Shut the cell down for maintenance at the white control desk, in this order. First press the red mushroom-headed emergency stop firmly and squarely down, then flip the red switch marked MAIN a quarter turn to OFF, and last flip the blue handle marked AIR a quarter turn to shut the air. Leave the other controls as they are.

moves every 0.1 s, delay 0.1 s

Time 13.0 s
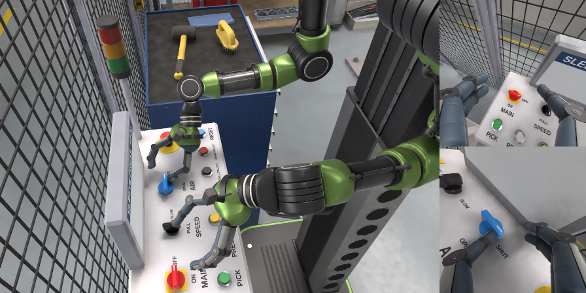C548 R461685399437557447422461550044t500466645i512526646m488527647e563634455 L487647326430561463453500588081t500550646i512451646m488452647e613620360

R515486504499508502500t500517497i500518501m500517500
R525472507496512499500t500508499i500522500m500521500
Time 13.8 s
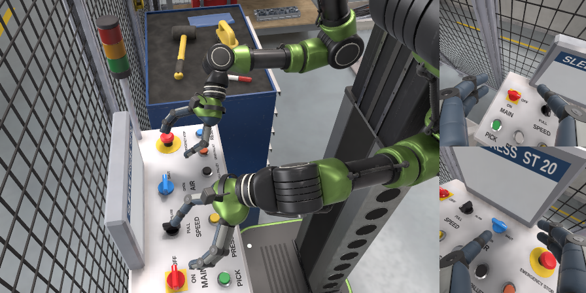C548 R477659407430560460438478575079t500453646i512549647m488549647e588626460 L486647327430561463453500588081t500550646i512451646m488452647e614619360

R509473514495509495500t500497500 L497500500
R504485509497505497500
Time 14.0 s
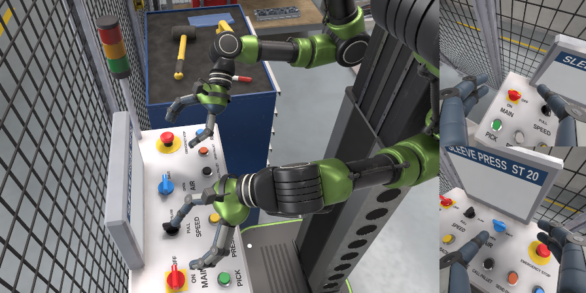C548 R479654410430561462442483580081t500451646i512549647m488549647e592625458 L486647327430561463453500588081t500550646i512451646m488452647e614619360

R502493504
hold
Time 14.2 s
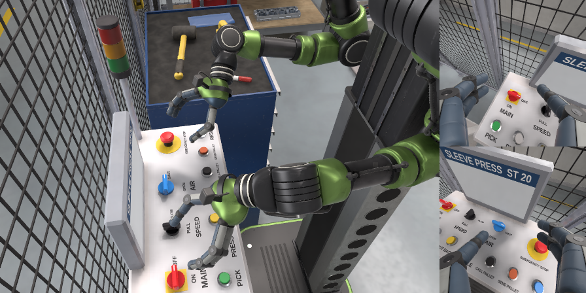C548 R479652411430561462443485581082t500450646i512549647m488549647e593624458 L485647327430561463453500588081t500550646i512451646m488452647e614619360

hold
R500500500
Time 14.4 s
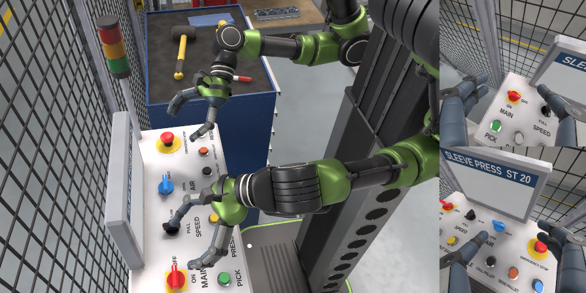C548 R479652411430561462443485581082t500450646i512549647m488549647e593624458 L486647327430561463453500588081t500550646i512451646m488452647e614619360

hold
hold
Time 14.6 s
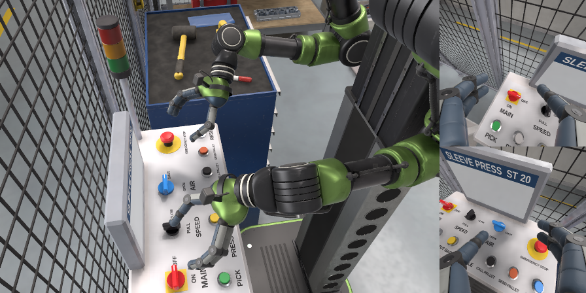C548 R479652411430561462443485581082t500450646i512549647m488549647e593624458 L486647327430561463453500588081t500550646i512451646m488452647e614619360

hold
R501500500
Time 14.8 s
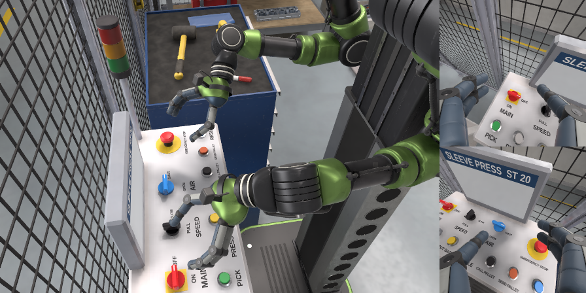C548 R479652411430561462443485581082t500450646i512549647m488549647e593624458 L486647327430561463453500588081t500550646i512451646m488452647e614619360

hold
hold
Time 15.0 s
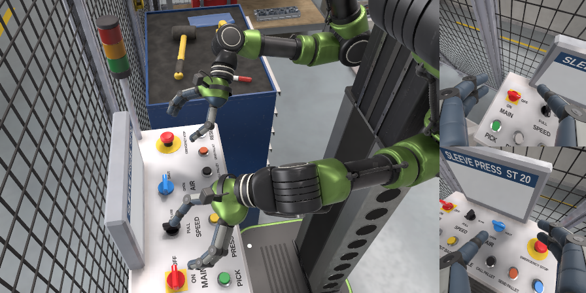C548 R479652411430561462443485581082t500450646i512549647m488549647e593624458 L486647327430561463453500588081t500550646i512451646m488452647e614619360

hold
hold
